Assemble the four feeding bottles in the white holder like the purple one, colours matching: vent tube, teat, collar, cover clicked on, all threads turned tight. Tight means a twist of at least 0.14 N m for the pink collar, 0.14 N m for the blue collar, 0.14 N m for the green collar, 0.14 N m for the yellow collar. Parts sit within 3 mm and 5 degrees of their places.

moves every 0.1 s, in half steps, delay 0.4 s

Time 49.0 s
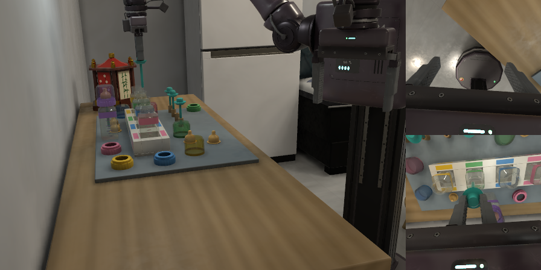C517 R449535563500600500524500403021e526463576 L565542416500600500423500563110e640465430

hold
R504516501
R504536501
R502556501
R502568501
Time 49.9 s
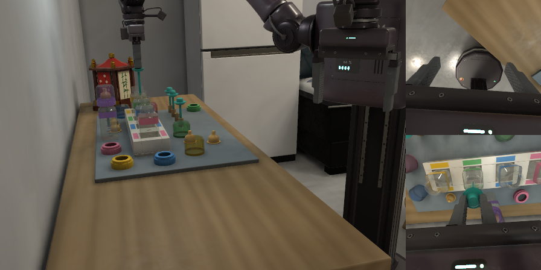C517 R449545562500600500524500403021e523468581 L565542416500600500423500563110e640465430

R504516501
R504508501
R502502501
hold
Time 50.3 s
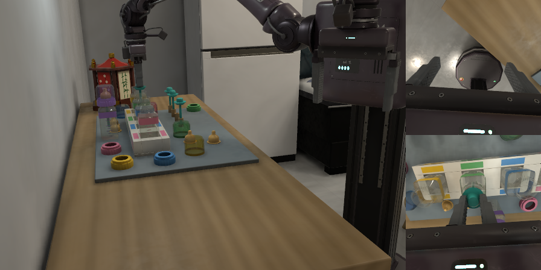C517 R449558562500600500524500403021e521473585 L565542416500600500423500563110e640465430

hold
hold
R504500501500500500523
hold
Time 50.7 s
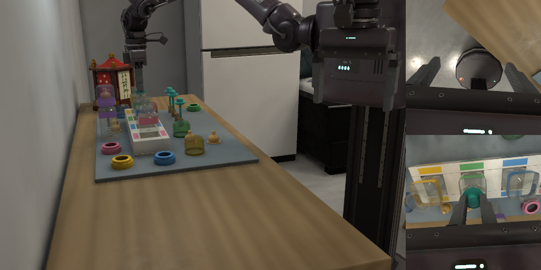C517 R449560562500600500524500403021e520473585 L565542416500600500423500563110e640465430

hold
hold
hold
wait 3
R503486499
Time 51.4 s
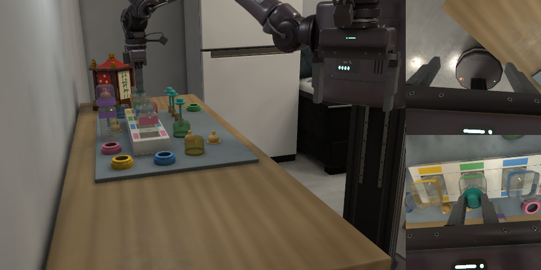C517 R449560562500600500524500403044e520473585 L565542416500600500423500563110e640465430

R503468499
R504462508
R508472520
R515486542
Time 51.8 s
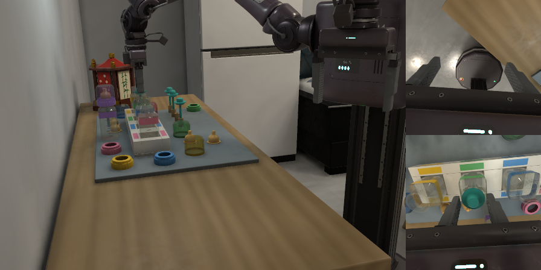C517 R449558562500600500524500403044e521473585 L565542416500600500423500563110e640465430

R524496569
R530504588
R534510597
R536516601
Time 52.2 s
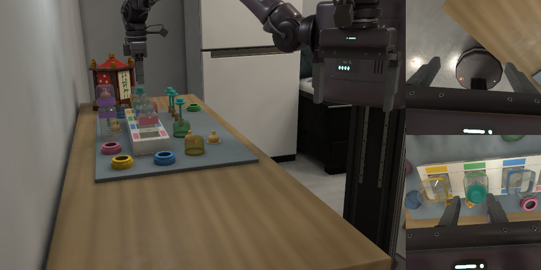C517 R451553569500600500525500403044e524470586 L565542416500600500423500563110e640465430

R535518603
R533522602
R533522602
R533522599
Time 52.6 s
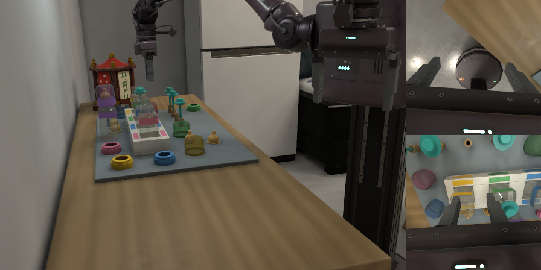C517 R457556590500600500524500403044e532471595 L565542416500600500423500563110e640465430

R531520593
R526518575
R519514551
R511510527
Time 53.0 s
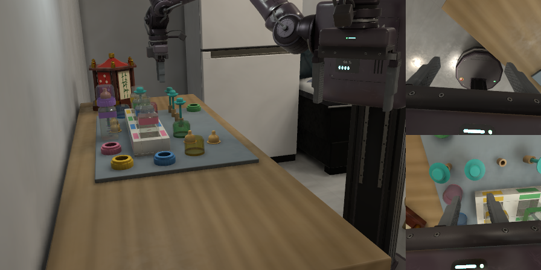C517 R464562613500600500524500403044e538472601 L565542416500600500423500563110e640465430

hold
hold
hold
hold
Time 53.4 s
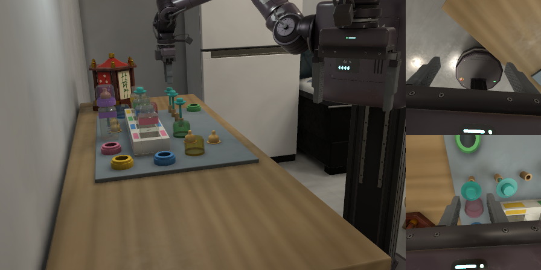C517 R467565622500600500524500403044e540473603 L565542416500600500423500563110e640465430

R502516501
R502532501
R501530498
R503518499
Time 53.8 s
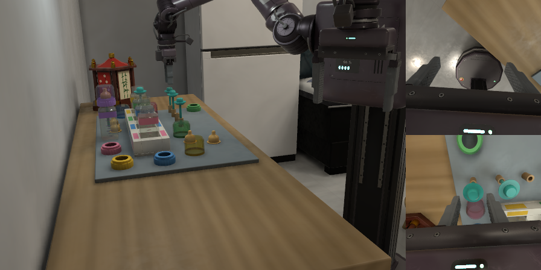C517 R467565622500600500524500403044e540473603 L565542416500600500423500563110e640465430

R504508501
hold
hold
hold
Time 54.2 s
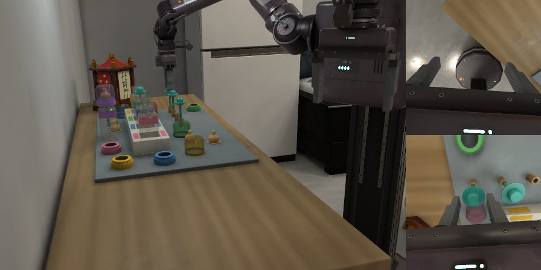C517 R467571622500600500524500403044e538476604 L565542416500600500423500563110e640465430

R501498498500500500474
hold
hold
hold
hold
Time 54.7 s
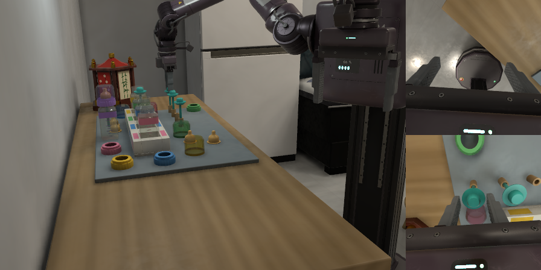C517 R467571622500600500524500403044e538476605 L565542416500600500423500563110e640465430

R503498502500500500493
R503490502
R503476499
R503460499
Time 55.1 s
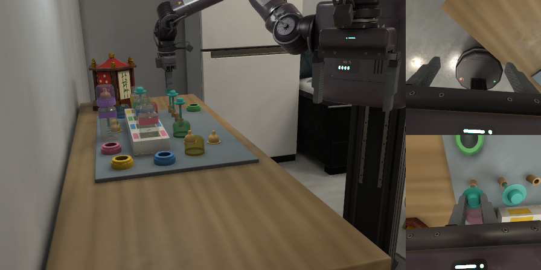C517 R467571622500600500524500403021e538476604 L565542416500600500423500563110e640465430

R504450501
R499442494
R493438486
R483434472
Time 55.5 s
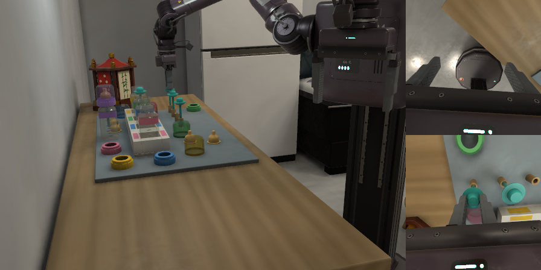C517 R467567622500600500524500403021e539474603 L565542416500600500423500563110e640465430

R470432451
R459434436
R454438428
R454444426
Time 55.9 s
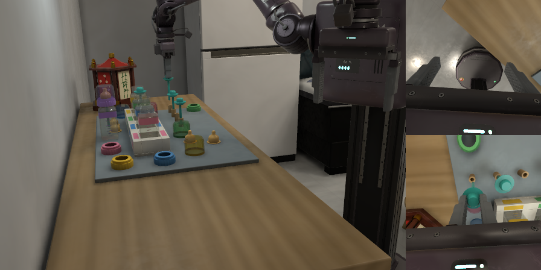C517 R466555620500600500524500403021e539469598 L565542416500600500423500563110e640465430

R454452426499500502500
R454464428
R458478433
R466492446
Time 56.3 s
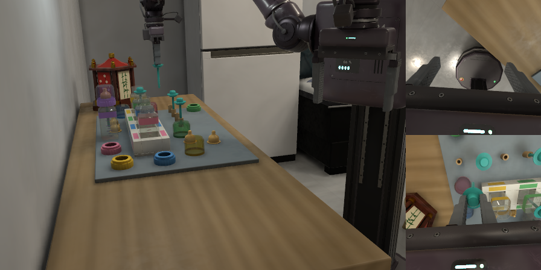C517 R456541606501600500524500403021e531464586 L565542416500600500423500563110e640465430

R478500464
R491500482
R499498494
hold
